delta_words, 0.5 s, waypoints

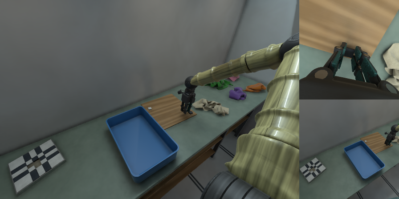R 267 643 731, -1 100 0, 85 0 52, 25. Base. Camera 707, 0 60 80, 100 0 0

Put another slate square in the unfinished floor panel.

R left 94 up 65 near 43 ccw 2 close 6 B500500500
